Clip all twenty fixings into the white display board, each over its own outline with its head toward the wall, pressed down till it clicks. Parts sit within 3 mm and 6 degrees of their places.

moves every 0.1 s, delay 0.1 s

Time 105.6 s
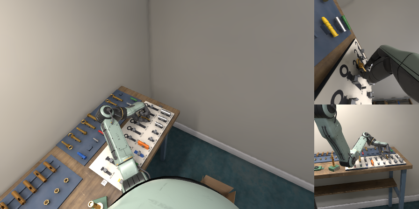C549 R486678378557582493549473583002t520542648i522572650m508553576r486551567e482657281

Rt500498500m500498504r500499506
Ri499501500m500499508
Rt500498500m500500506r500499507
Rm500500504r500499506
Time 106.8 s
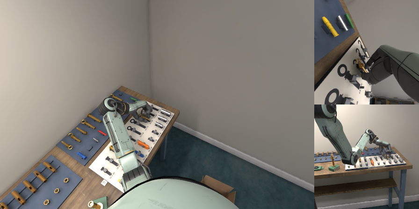C549 R486678378549585479551493586005t520539648i521574650m508552589r486549580e482654288

R500499500498500501500
hold
Ri500499500
Rt500503500i500496500
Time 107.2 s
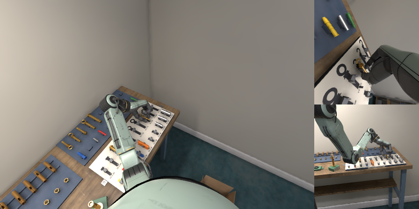C549 R486678379548585477551495586005t520539648i521574650m508552590r486549580e482654289

hold
Ri501496500
Rt500503500i501496500
Ri501496500
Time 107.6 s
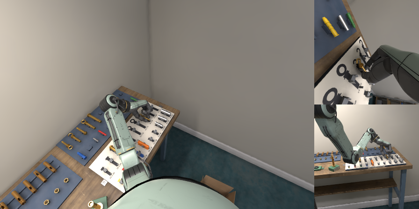C549 R486678379548585477551495586000t520542648i522570650m508552590r486549580e482654289

Rt500503501i499500500
Rt500502499i500496498m500500499r500500499
Rt500507498i501491497m500500496r500500497
Rt501511496i502487496r500500496
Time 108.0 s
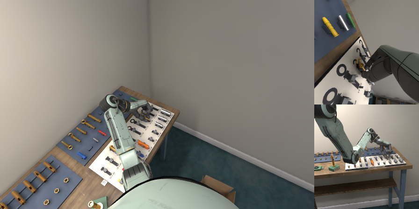C549 R486678379548585477551495586000t520544648i522568650m508553588r486549579e482654289

Rm501500496
Rt501511496i502487496m501500496r500500497
Rm500500496r500500497
Rm500500496r500500497
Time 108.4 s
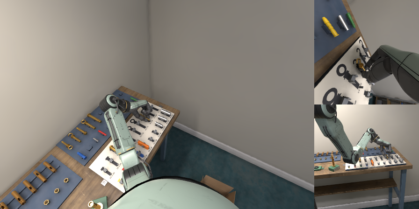C549 R486678379548585477551495586000t520544648i522567650m508553583r486549574e482654289

Rm500500496r500501497
R500499499
R501498499m500500497r500501497
hold
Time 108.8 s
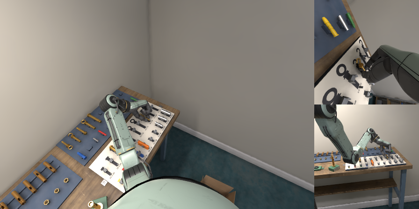C549 R487678378548585477551495586000t520544648i522567650m508553579r486550571e482654289

R502500499m500501497r500501497
hold
R500501499t501508498i502491497
R500501500t500503499i500497499m500500501r500500501
